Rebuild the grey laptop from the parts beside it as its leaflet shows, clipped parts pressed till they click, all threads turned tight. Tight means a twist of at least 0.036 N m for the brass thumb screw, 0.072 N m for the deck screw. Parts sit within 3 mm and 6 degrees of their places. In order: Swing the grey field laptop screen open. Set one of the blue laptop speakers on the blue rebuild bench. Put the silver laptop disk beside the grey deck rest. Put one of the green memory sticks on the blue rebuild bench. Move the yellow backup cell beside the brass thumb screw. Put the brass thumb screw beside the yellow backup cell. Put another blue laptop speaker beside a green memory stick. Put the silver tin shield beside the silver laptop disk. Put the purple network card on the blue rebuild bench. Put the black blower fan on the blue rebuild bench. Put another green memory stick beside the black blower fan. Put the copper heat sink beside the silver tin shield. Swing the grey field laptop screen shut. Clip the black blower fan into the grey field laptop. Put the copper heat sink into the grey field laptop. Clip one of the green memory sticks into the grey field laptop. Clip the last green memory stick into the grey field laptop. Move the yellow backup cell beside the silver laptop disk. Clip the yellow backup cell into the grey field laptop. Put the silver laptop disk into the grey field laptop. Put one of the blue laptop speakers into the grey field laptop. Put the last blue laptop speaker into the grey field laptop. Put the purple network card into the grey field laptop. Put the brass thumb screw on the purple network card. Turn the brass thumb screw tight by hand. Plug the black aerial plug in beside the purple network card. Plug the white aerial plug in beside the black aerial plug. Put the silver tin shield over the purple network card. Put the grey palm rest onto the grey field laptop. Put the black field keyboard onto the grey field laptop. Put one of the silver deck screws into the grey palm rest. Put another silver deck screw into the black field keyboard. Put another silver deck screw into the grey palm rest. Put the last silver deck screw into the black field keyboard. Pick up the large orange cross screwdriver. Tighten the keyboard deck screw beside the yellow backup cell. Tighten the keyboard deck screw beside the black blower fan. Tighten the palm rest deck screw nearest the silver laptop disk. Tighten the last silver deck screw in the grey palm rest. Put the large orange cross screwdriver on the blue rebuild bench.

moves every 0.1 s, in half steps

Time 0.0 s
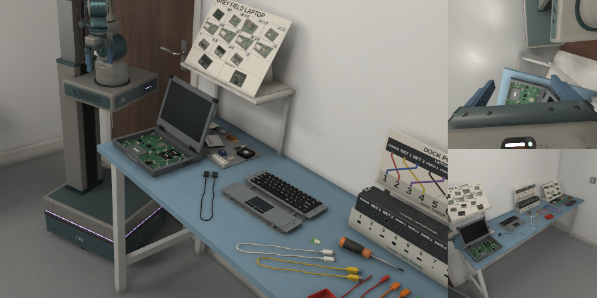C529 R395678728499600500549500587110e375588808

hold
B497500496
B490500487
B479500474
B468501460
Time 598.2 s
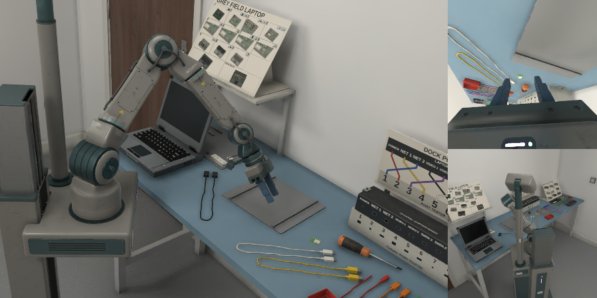C529 R559724587552579467535515592046e466621620

R384492554493490505500
R391492551493492505500
R413494540494494503500
R443494528495496502500
R473498512
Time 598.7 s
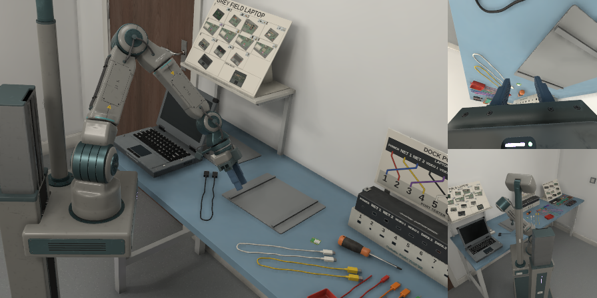C529 R537722597552578467529521594046e442618628

R491500504499500502500
hold
hold
hold
hold
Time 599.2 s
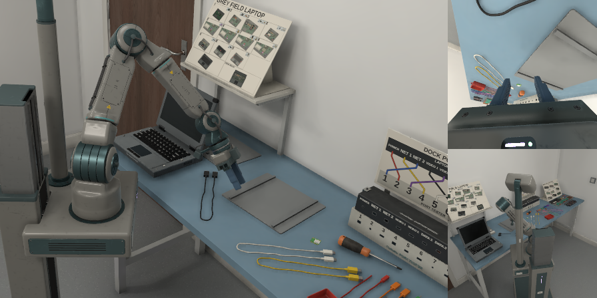C529 R536722597552579466529521593046e441618628

hold
hold
hold
hold
hold
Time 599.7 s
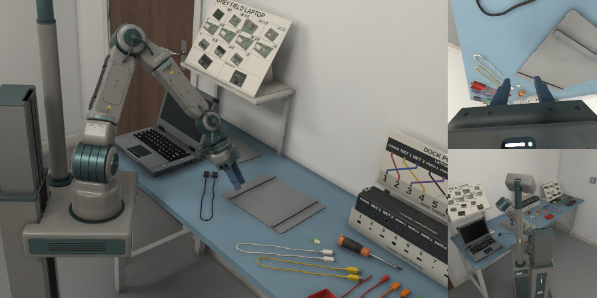C529 R536722597552579466529521593046e441618628

done
